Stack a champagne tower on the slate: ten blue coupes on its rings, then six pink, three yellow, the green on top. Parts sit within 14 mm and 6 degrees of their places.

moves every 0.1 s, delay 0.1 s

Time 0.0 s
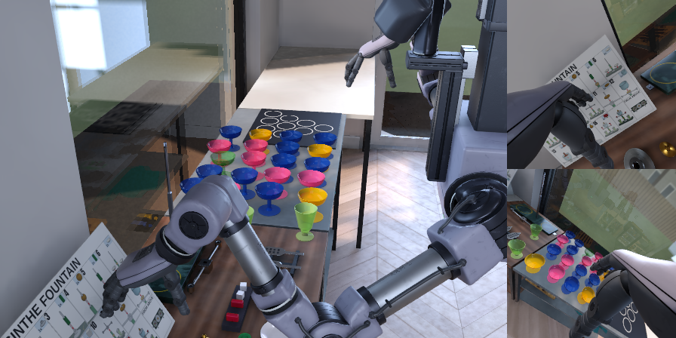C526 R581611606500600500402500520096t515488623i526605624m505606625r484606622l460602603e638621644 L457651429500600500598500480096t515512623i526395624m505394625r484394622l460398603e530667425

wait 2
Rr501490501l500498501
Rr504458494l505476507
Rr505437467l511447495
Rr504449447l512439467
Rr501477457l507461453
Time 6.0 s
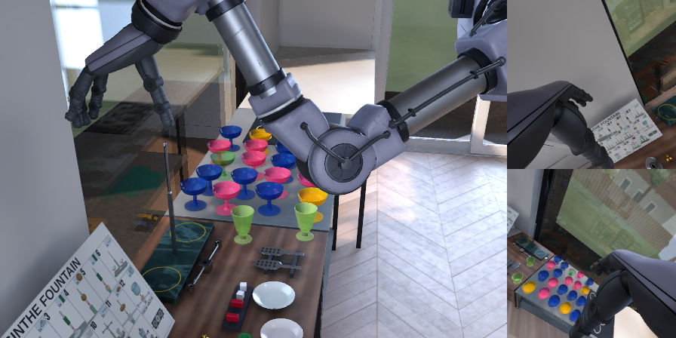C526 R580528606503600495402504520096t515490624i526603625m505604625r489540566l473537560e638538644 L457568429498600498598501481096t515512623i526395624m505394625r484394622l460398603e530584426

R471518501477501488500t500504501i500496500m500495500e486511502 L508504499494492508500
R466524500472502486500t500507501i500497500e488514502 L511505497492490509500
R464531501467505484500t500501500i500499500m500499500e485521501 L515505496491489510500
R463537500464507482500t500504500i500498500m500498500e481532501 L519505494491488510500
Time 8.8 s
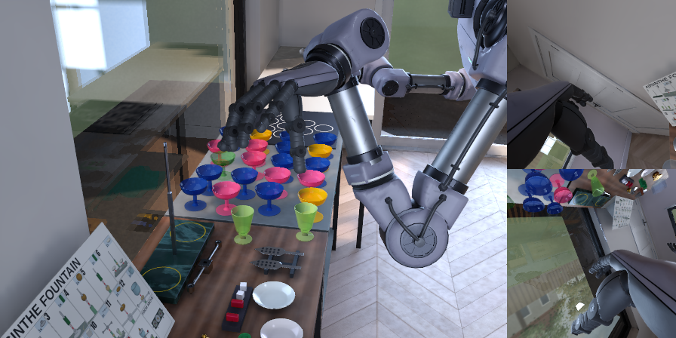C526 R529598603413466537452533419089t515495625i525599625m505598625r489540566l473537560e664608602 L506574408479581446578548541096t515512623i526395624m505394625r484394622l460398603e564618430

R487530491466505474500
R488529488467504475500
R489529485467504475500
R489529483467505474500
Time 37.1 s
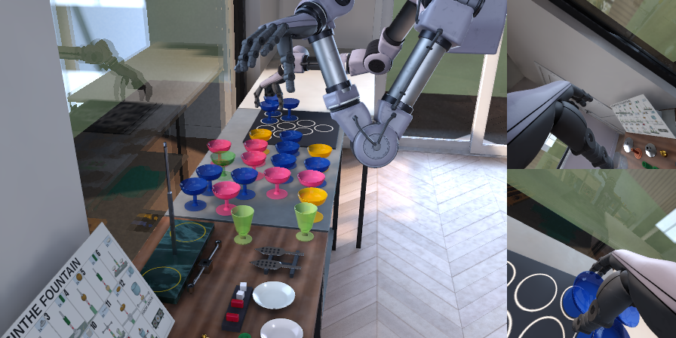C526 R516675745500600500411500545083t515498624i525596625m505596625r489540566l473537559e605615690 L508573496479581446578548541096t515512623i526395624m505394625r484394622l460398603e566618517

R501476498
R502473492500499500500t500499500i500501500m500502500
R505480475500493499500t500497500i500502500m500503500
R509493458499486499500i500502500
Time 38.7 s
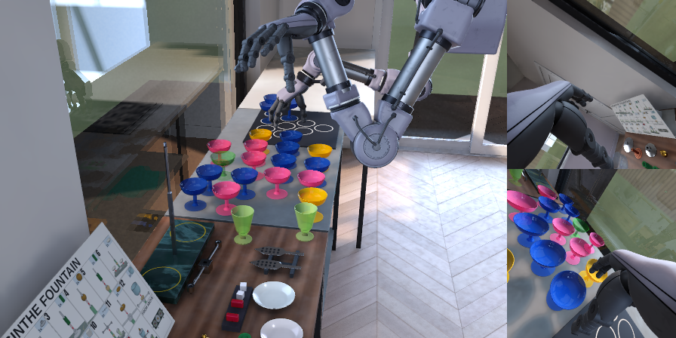C526 R532665676500600501405500468089t515495624i525598625m505598625r489540566l473537559e629629662 L508573496479581446578548541096t515512623i526395624m505394625r484394622l460398603e566618517

R503500486
R501500496
R500500500
hold
R500503500
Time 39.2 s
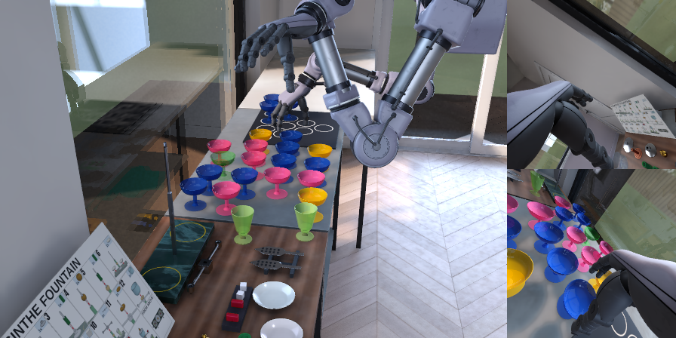C526 R533665670500600500408500461089t515495624i525598625m505598625r489540566l473537559e629630656 L508573496479581446578548541096t515512623i526395624m505394625r484394622l460398603e566618517

R500514500500499499500
R500525500t500502500i500498500m500498500
R500526499500500500500t500506500i499495500m500495500
R500519500i499495500m500495500
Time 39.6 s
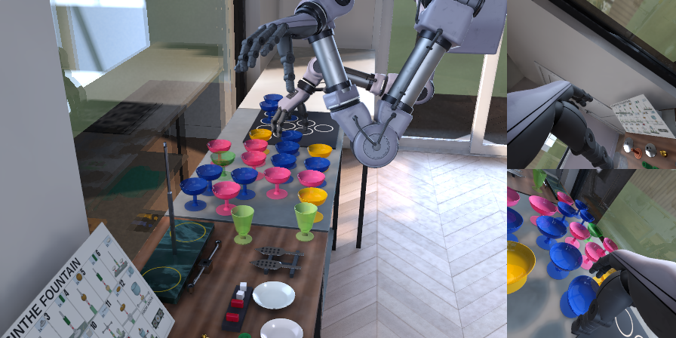C526 R533672670501600500408501460086t515496624i525597625m505597625r489540566l473537559e629630656 L508573496479581446578548541096t515512623i526395624m505394625r484394622l460398603e566618517

R500510500t500505500i500495500m500495500
R500503500t500505500i499495500m500495500
Rt500505500i499495500m500495500
Rt500505500i499495500m500495500
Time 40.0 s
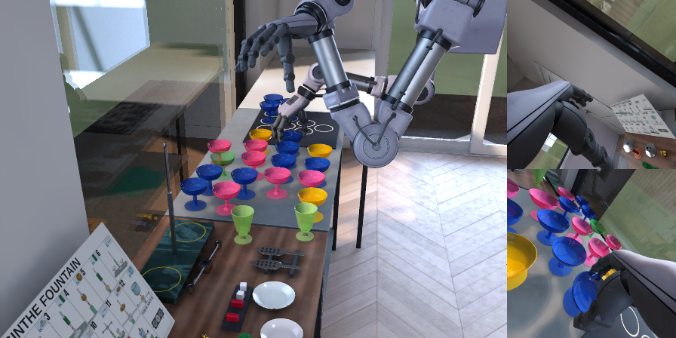C526 R533676670500600500408500460071t515504624i524589625m505590625r489540566l473537559e629630655 L508573496479581446578548541096t515512623i526395624m505394625r484394622l460398603e566618517

Rt500501500i499495500m500495500
Rt500501500i500499500m500499500
Rt500508500i500498500m500498500
Rt500515500i500496500m500496499r500500497l500500498
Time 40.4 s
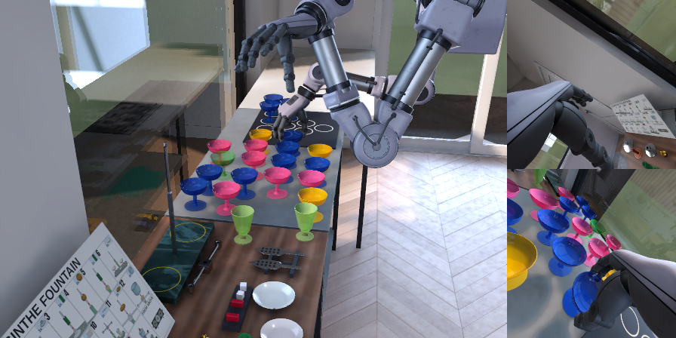C526 R533676670500600500408500460069t515503624i524587625m505588625r489540566l473537559e629630655 L508573496479581446578548541096t515512623i526395624m505394625r484394622l460398603e566618517

Rt501517500i500493500m500494499
R500498500t501514500i499492500m500493499r500500497l500500497
R500490500t501515499i499490500m500491499r500500497
R500480500l500500498
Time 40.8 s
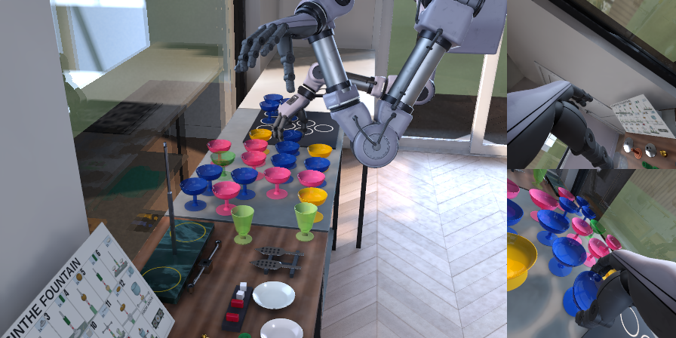C526 R533675670500600500408500460066t515507624i524588625m505588625r489540562l473537557e629630655 L508573496479581446578548541096t515512623i526395624m505394625r484394622l460398603e566618517

R500470501r500500497l500500498
R500465501
R500474500r500501497l500501498
hold
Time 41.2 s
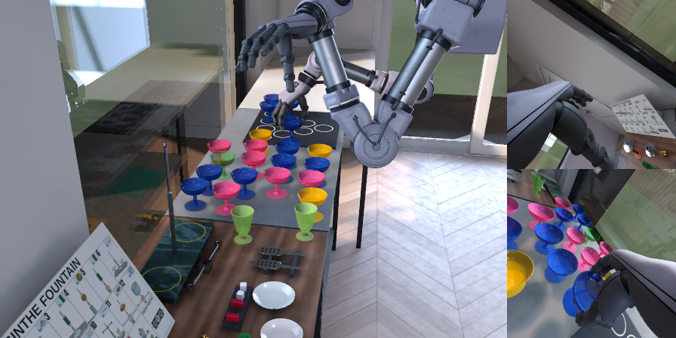C526 R533663670500600500408500461065t515507624i524587625m505588625r489540559l473537554e629630656 L508573496479581446578548541096t515512623i526395624m505394625r484394622l460398603e566618517

hold
Rr500501498l500501498
R499500503
R500501513
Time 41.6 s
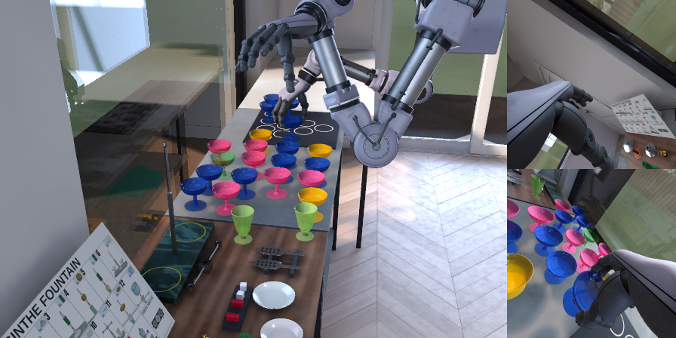C526 R533662670500600500408500460065t515507624i524587625m505588625r488542556l473539552e628630657 L508573496479581446578548541096t515512623i526395624m505394625r484394622l460398603e566618517

R500503526
R500504539t502514500r500501500l500501499
R500505549
R500505553
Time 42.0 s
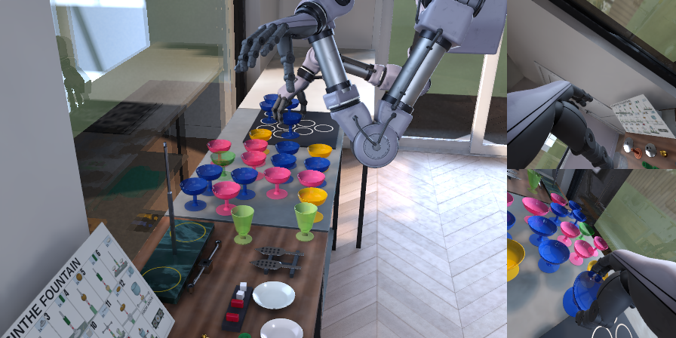C526 R533663682500600500408500460065t515507624i524587625m505588625r488543556l472540551e630627669 L508573496479581446578548541096t515512623i526395624m505394625r484394622l460398603e566618517

R501505553
R500505554
R500506554
R500506551
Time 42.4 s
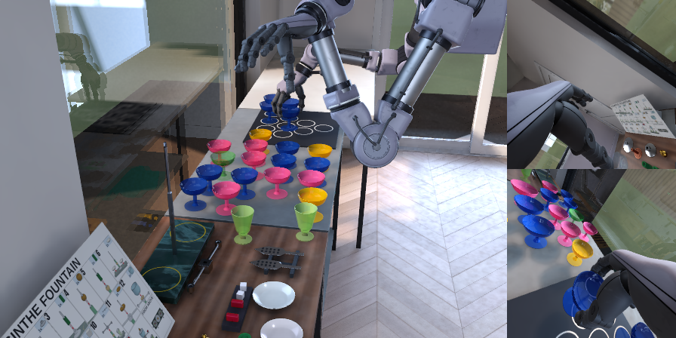C526 R533666704501600500408500460065t516507624i524587625m505587625r488543556l472540551e631618690 L508573496479581446578548541096t515512623i526395624m505394625r484394622l460398603e566618517

R500506549
R500506545
R499508538
R498511527
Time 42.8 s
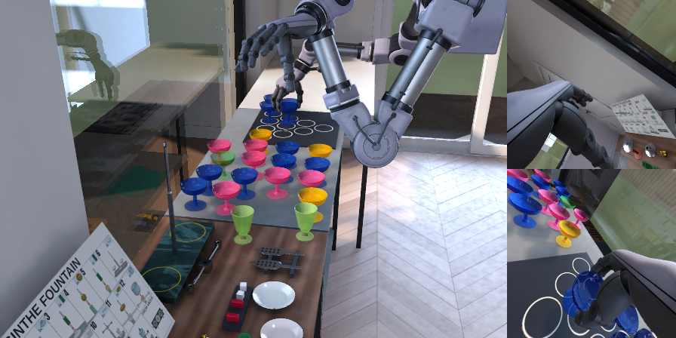C526 R533668724500600499408500460065t516507624i524587625m505587625r488543556l472540551e627611701 L508573496479581446578548541096t515512623i526395624m505394625r484394622l460398603e566618517

R498514518t500512500i500494500m500494499
R499514509t500504500i500498500m500498500
R499511504t500499500i500501500m500501500
R499506501
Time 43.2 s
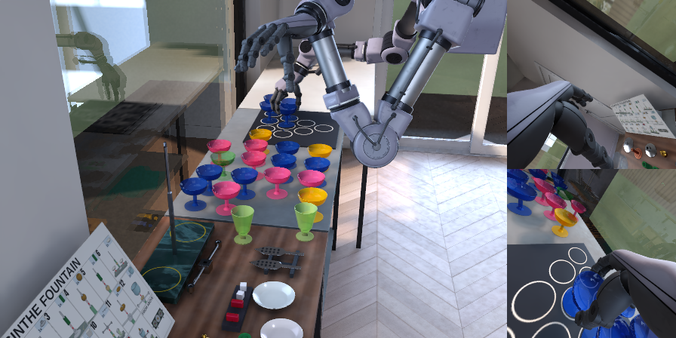C526 R532674731500600500408500460067t515506624i524588625m505588625r488543556l472540551e621610702 L508573496479581446578548541096t515512623i526395624m505394625r484394622l460398603e566618517

Rt500499500i500501500m500501500
Ri500501500m500501500
Rt500497500i500503500m500503500
Rt500493500i501506500m500506500r500499503l500499502
Rt500492500i501506500m500507500r500499505l501498505
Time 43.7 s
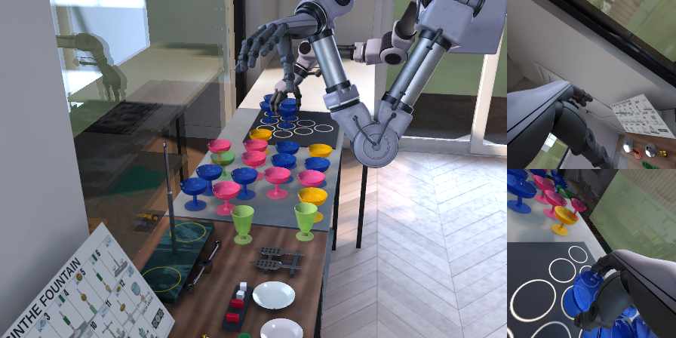C526 R532675731500600500408500460073t515503624i525591625m505591625r488543556l472540551e620610701 L508573496479581446578548541096t515512623i526395624m505394625r484394622l460398603e566618517

Rt500495500m500504500r500499505l501498507
Rt500499500r500499505
Rr500499505l500500504
Rr500499504l500500502
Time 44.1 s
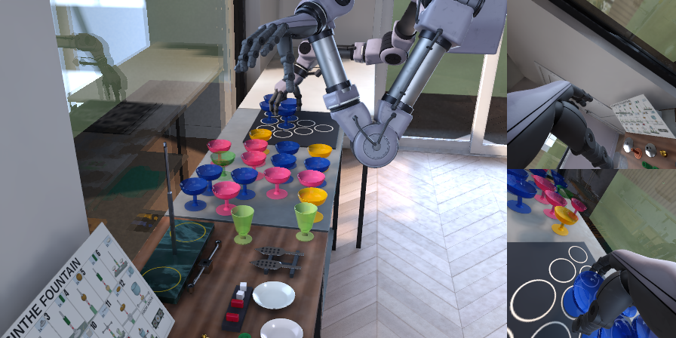C526 R532675731500600500408500460084t515497624i525596625m505596625r489541562l473538558e620610701 L508573496479581446578548541096t515512623i526395624m505394625r484394622l460398603e566618517

Rr500499503
hold
hold
R500493501
R500485501
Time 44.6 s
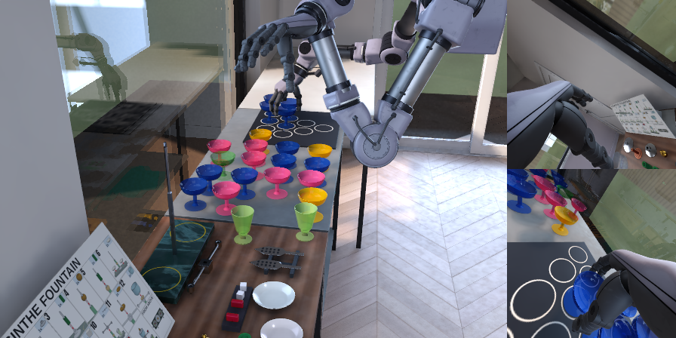C526 R532675731500600500408500460084t515497624i525596625m505596625r489540566l473538559e620610701 L508573496479581446578548541096t515512623i526395624m505394625r484394622l460398603e566618517

R500476501
R500473499i500501500m500501500
R500477500t500498500i500503500m500503500
R500487500
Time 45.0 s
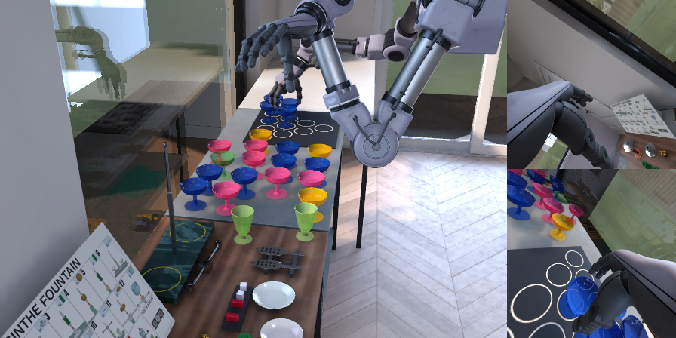C526 R532666731500600500408500460084t515497624i525596625m505596625r489540566l473538559e623608705 L508573496479581446578548541096t515512623i526395624m505394625r484394622l460398603e566618517

hold
R500499500
hold
hold
B500504503
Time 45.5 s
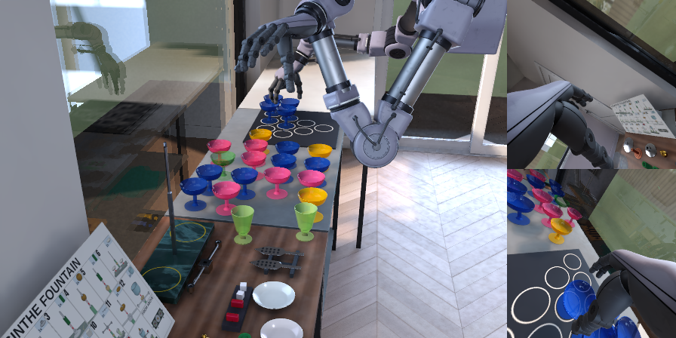C526 R532663731500600500408500460089t515495624i525599625m505599625r489540566l473538559e625606706 L508573496479581446578548541096t515512623i526395624m505394625r484394622l460398603e566618517

B502513510
B504525521
B506538532
B507551541
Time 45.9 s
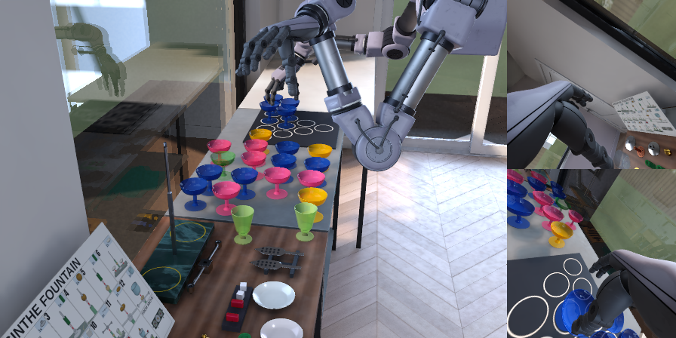C526 R527663725500600500409500458089t515495624i525599625m505599625r489540566l473538559e620606701 L509574488480581445577548543096t515512623i526395624m505394625r484394622l460398603e566618511

B507559548
B508564553
B508565554
B508565553
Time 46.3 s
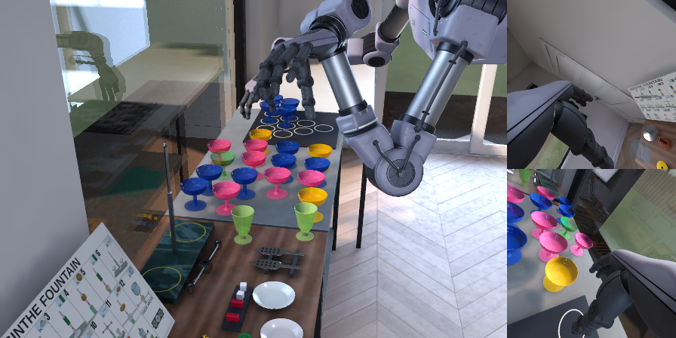C526 R503663688500600500416500446089t515495624i525599625m505599625r489540566l473538559e598606677 L517573451488581443570548553096t515512623i526395624m505394625r484394622l460398603e570618482

B507559548
B506551542
B505542535
B504530525
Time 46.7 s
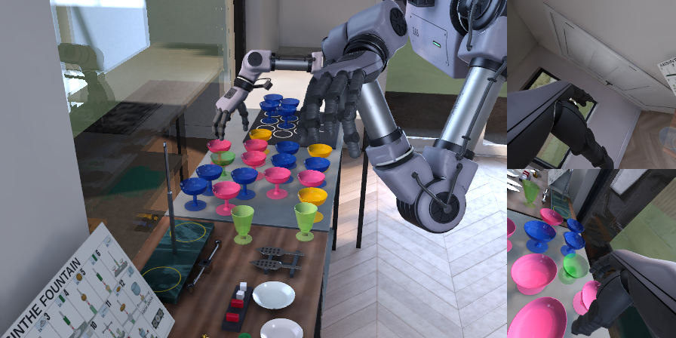C526 R483663645500600500424500435089t515495624i525599625m505599625r489540566l473538559e578606648 L530573413496581442562548562096t515512623i526395624m505394625r484394622l460398603e579618451

B503516514
hold
hold
hold
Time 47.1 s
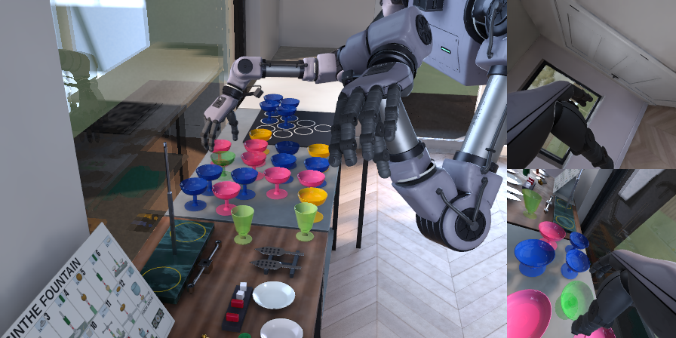C526 R477663629500600500428500431089t515495624i525599625m505599625r489540566l473538559e572606638 L536573400499581442559548565096t515512623i526395624m505394625r484394622l460398603e583618440

hold
hold
hold
R496501489500503500500
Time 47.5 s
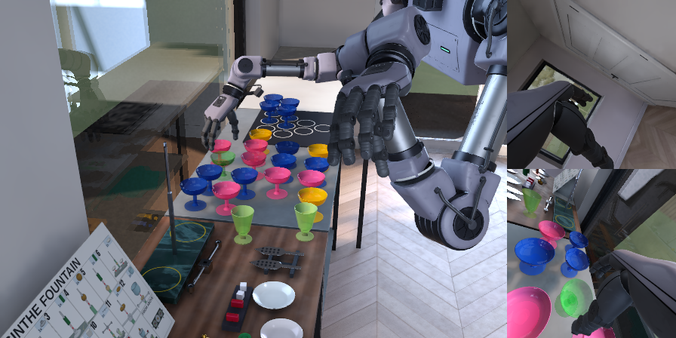C526 R477663630500600500427500431089t515495624i525599625m505599625r489540566l473538559e573606638 L536573401499581442559548565096t515512623i526395624m505394625r484394622l460398603e582618441

R491501476500506500500
R487502462500508500500
R485503457500509500500
R483503452500509500500
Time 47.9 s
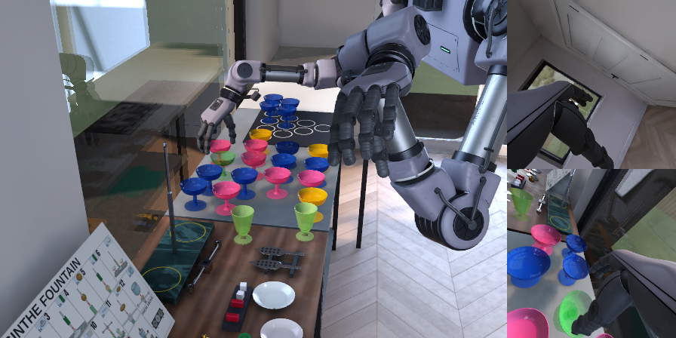C526 R474663622501600500423500437089t515495624i525599625m505599625r489540566l473538559e571611631 L536573401499581442559548565096t515512623i526395624m505394625r484394622l460398603e582618441

R483503452500509500500
R482502450500509501500
R484502452501509501500
R485502454501509500500
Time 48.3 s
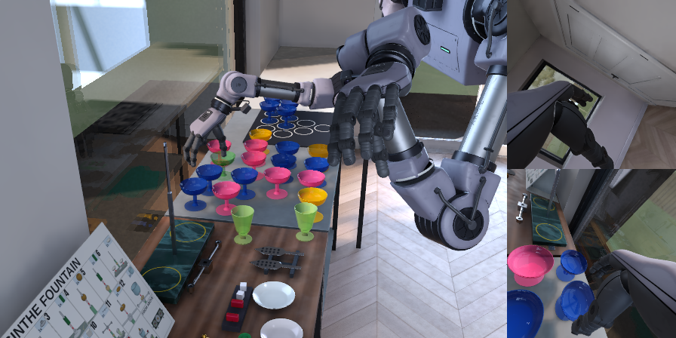C526 R467664602500600500415500447089t515495624i525599625m505599625r489540566l473538559e567620612 L536573401499581442559548565096t515512623i526395624m505394625r484394622l460398603e582618441

R486502459500509500500
R489502469500507500500
R492502478500505500500
R495501488
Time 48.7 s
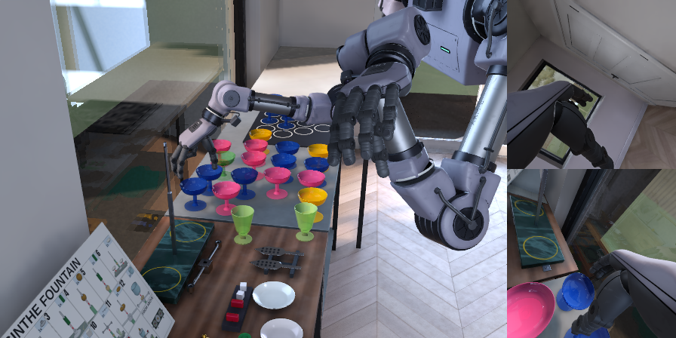C526 R461665585500600500409500458089t515495624i525599625m505599625r489540566l473538559e562623593 L536573401499581442559548565096t515512623i526395624m505394625r484394622l460398603e582618441

R498500496
hold
hold
hold
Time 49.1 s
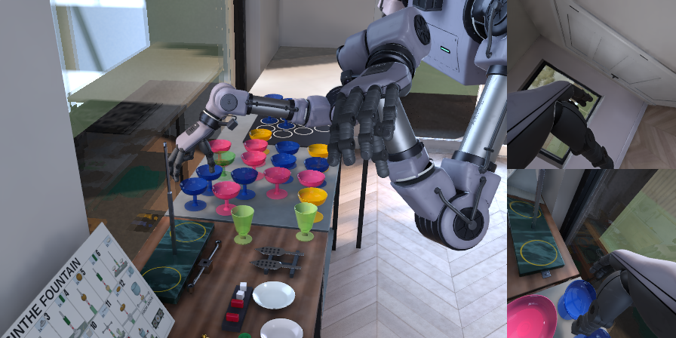C526 R460665582500600500408500460089t515495624i525599625m505599625r489540566l473538559e561622590 L536573401499581442559548565096t515512623i526395624m505394625r484394622l460398603e582618441

hold
hold
R500500501
R500500501500501500500
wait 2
R500514501
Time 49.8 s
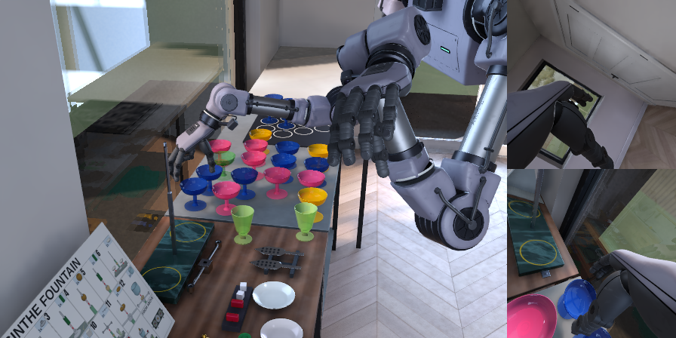C526 R460665582500600500408500461089t515495624i525599625m505599625r489540566l473538559e561623590 L536573401499581442559548565096t515512623i526395624m505394625r484394622l460398603e582618441

R500527501t500504500i500497500m500498500
R501527500t500507500i499494500m500495500
R500518500i499494500m500495500
R500509500t500506500i499494500m500495500
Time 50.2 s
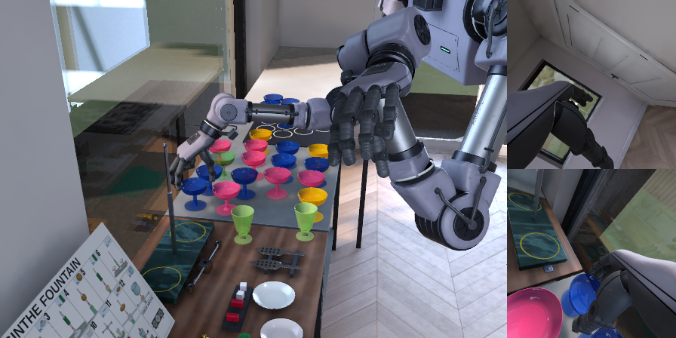C526 R460674582501600500408500461082t515499624i525595625m505597625r489540566l473538559e561623589 L536573401499581442559548565096t515512623i526395624m505394625r484394622l460398603e582618441

Rt500507500i499494500m500495500
Rt500507500i499494500m500495500
R500500500t500506500i499494500m500495500
Rt500500501i500499500m500495500
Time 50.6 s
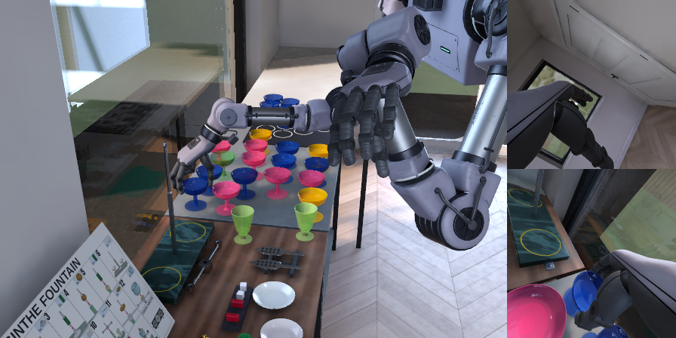C526 R460676582500600500408500461069t515506624i524589625m505590625r489540566l473538559e562623589 L536573401499581442559548565096t515512623i526395624m505394625r484394622l460398603e582618441

Rt500502500i500498500m500499500
Rt500509500i500496500m500498500r500500499
Rt501516499i499493500m500496499r500500497l500500497
Rt501518499i499492500m500494499
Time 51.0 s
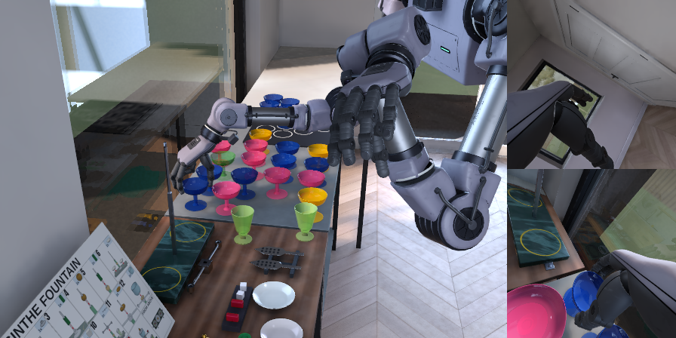C526 R460676582500600500408500461067t515506624i524588625m505589625r489540566l473538559e562623589 L536573401499581442559548565096t515512623i526395624m505394625r484394622l460398603e582618441

R500498500t501516499i499491500m500493499r500500497
R500489500i499490500m500492499r500500497l500500498
R500479500l500500498
R499468500r500500497l500500498
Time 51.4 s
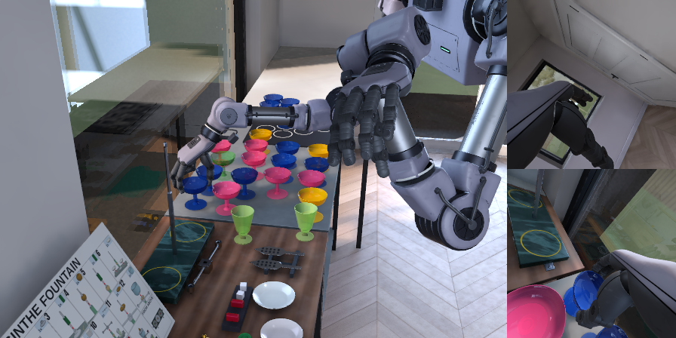C526 R460674582500600500408500461065t515509624i524588625m505589625r489540562l473538556e562623589 L536573401499581442559548565096t515512623i526395624m505394625r484394622l460398603e582618441

R499462500
R499459500r500501497l500501498
R500463501
R501477501
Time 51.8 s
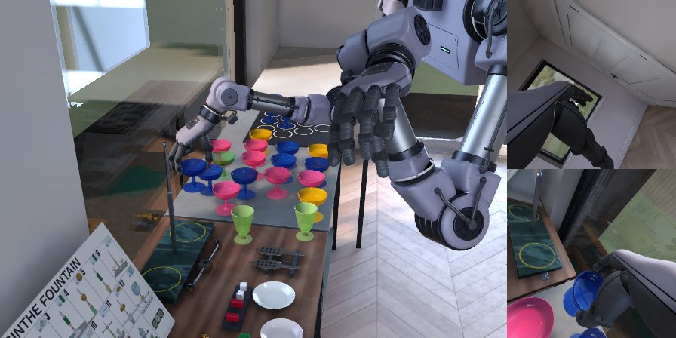C526 R460659582500600500408500461065t515509624i524588625m505588625r489540559l473538554e561622590 L536573401499581442559548565096t515512623i526395624m505394625r484394622l460398603e582618441

R500491500r500501498l500501498
hold
hold
hold
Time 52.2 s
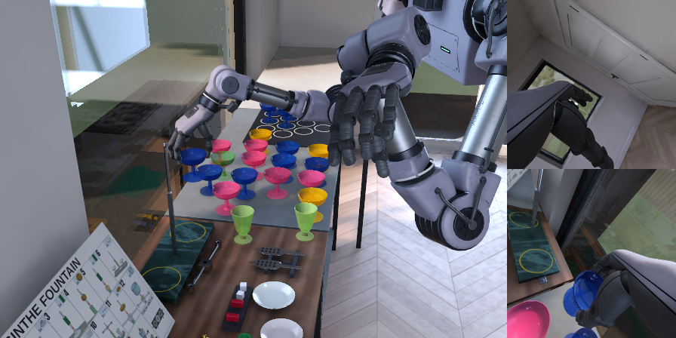C526 R460654582500600500408500461065t515509624i524588625m505588625r488542556l472539551e560622591 L536573401499581442559548565096t515512623i526395624m505394625r484394622l460398603e582618441

hold
R505500514500504500500
R510500529500510500500
R516500544500514500500
R517500549500515500500
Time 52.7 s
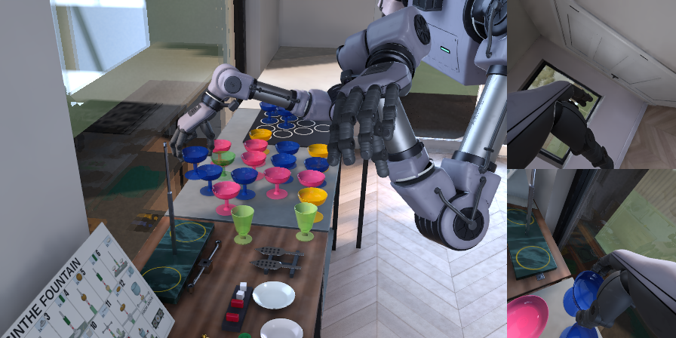C526 R463654590500600500405500469065t515509624i524588625m505588625r488542556l472539551e565623599 L536573401499581442559547565096t515512623i526395624m505394625r484394622l460398603e582618441

R519501554500515500500
R519501555500516500500
R519500554500516500500
R520500556500516500500
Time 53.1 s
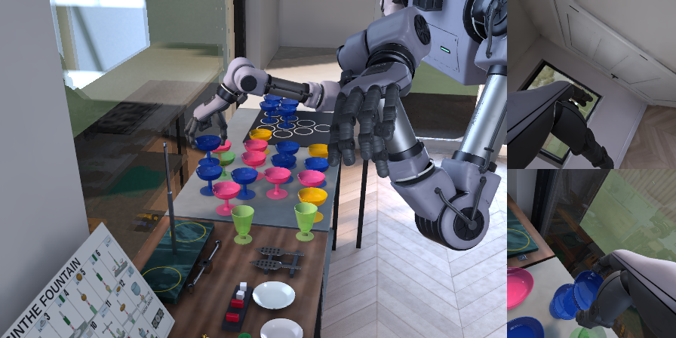C526 R470654609500600499401500488065t515509624i524588625m505588625r488542556l472539551e573621614 L536573401499581442559547565096t515512623i526395624m505394625r484394622l460398603e582618441

R520500555501515500500
R519501555501515500500
R518501554500515500500
R519501555500516500500
